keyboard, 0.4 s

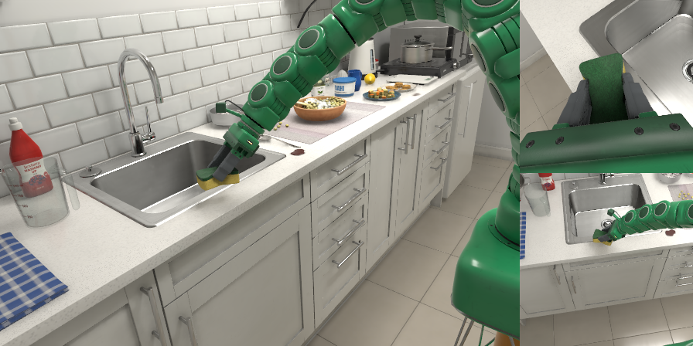R -138 374 862, -67 70 -25, -35 0 94, 45. Camera 455, -3 41 91, 100 8 0

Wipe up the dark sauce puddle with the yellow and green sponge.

> d74 f1 w56 e10 x1
